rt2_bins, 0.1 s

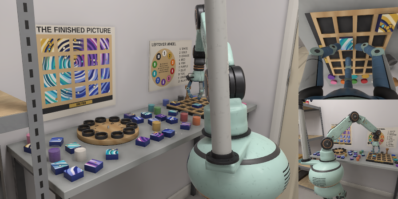R 266 -516 938, 0 1 -100, 70 -72 -1, 42, tips 0 -30 147, 24 14 147, -25 14 147. Base. Camera -272 890 1297, 50 -83 -25, -85 -52 2

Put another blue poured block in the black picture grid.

0 135 143 128 128 128 119 145 128 128 128 128 128 128 128 128 128 128 128 128
